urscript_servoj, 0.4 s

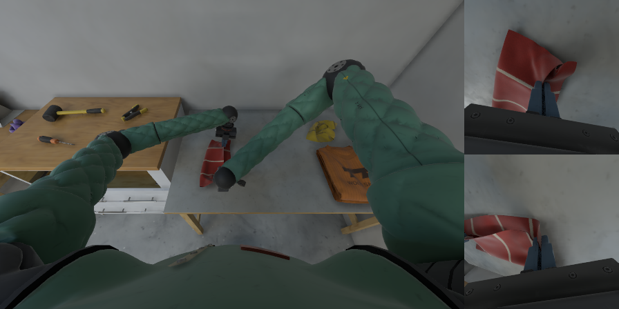R joints 88 14 -132 125 -148 67 42, 511 55 836, 42 14 -90, -91 -1 -42, 3. L joints 60 26 -80 93 63 -97 65, 740 50 850, -9 16 -98, 0 -99 -16, 2. Torso joints 802. Base. Head 0 53. Camera 140 1 1552, 60 0 -80, 0 -100 0
servoj([1.5350, 0.2397, -2.3053, 2.1900, -2.5804, 1.1732, 0.7393]) # right
rq_move(249) # right
servoj([1.0444, 0.4620, -1.4020, 1.6189, 1.1036, -1.7012, 1.1409]) # left
rq_move(249) # left
set_torso([0.802])
set_base([0.000, 0.000, 0.0000])
set_head([0.0001, 0.9191])

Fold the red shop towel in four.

servoj([1.5350, 0.2396, -2.3054, 2.1902, -2.5813, 1.1740, 0.7397]) # right
rq_move(253) # right
servoj([1.0668, 0.4778, -1.3983, 1.6465, 1.1289, -1.7194, 1.1496]) # left
rq_move(244) # left
set_base([0.000, 0.000, -0.0002])
set_head([-0.0013, 0.9187])
